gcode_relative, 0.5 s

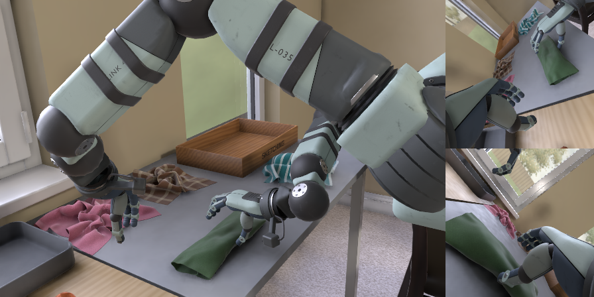R 455 42 789, 53 -2 -85, 85 1 53, 68, tips 12 -1 104, 18 80 105, 3 79 105, -11 80 102. L 528 237 861, 0 1 -100, -45 89 1, 39, tips 13 -14 104, 18 -65 105, 3 -66 105, -11 -66 102. Base. Camera 13 657 1223, 55 -77 -33, -82 -57 -4

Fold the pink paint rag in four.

T1 G91 G1 X-2.6 Y-3.9 Z44.4 A-0.1 B8.4 C-0.1 S69.4
T2 G91 G1 X0.0 Y-0.3 Z0.1 A0.0 B0.0 C0.0 S39.7
